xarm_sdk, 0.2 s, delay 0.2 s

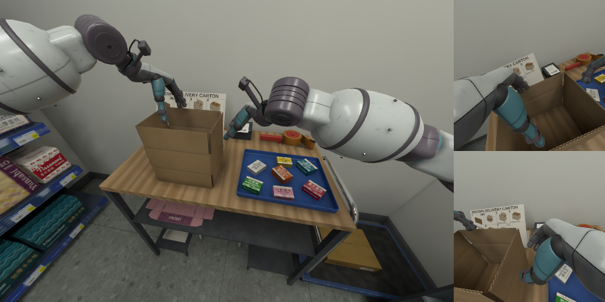R 713 -49 253, 22 60 -77, 93 -36 -1, 63, tips 21 17 153, 30 99 155, 6 100 154. L 769 161 311, -6 -22 -97, -97 25 0, 119, tips 21 12 152, 30 -128 154, 6 -128 154. Base. Camera 225 -5 535, 79 -4 -61, -6 -100 0
right.set_servo_cartesian([713.4, -49.3, 252.9, -179.2, -39.7, 68.4])
right.set_gripper_position(448)
right.move_thumb(21.0, 16.5, 153.1)
right.move_index(29.7, 99.4, 154.6)
right.move_middle(6.1, 99.8, 154.2)
left.set_servo_cartesian([769.2, 160.8, 311.2, 179.9, -13.4, -104.7])
left.set_gripper_position(850)
left.move_thumb(21.2, 12.2, 152.2)
left.move_index(29.9, -127.7, 153.8)
left.move_middle(5.6, -128.0, 154.4)
base.move(0.0, 0.0, 0.0)

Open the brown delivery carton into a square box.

right.set_servo_cartesian([713.0, -49.0, 252.5, -179.3, -39.7, 68.5])
right.set_gripper_position(447)
right.move_thumb(21.1, 16.3, 153.1)
right.move_index(29.7, 99.7, 154.6)
right.move_middle(6.2, 99.9, 154.2)
left.set_servo_cartesian([762.3, 134.6, 276.8, 180.9, -6.8, -105.2])
left.set_gripper_position(848)
left.move_thumb(21.2, 19.4, 148.7)
left.move_index(30.0, -137.1, 149.9)
left.move_middle(5.6, -136.1, 151.4)
base.move(0.1, 0.1, 0.0)
